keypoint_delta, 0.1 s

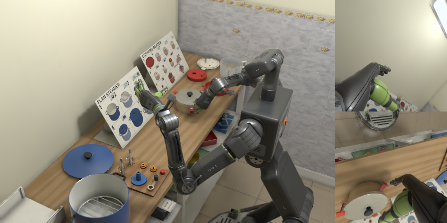R 191 1268 1879, -39 45 81, -28 78 -56, 93, tips 15 -8 124, 23 98 127, 6 103 125, -10 40 66, -21 39 60. L -56 900 1449, 14 0 99, 96 24 -13, 96, tips 15 12 123, 21 -106 124, 4 -106 125, -13 -107 122, -28 -104 102. Base. Camera 1400, 1 58 81, 100 -1 0

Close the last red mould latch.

R502504498497496502498504498t500500500i500504499m500500500r500500500l501500499 L500500500 B500500500
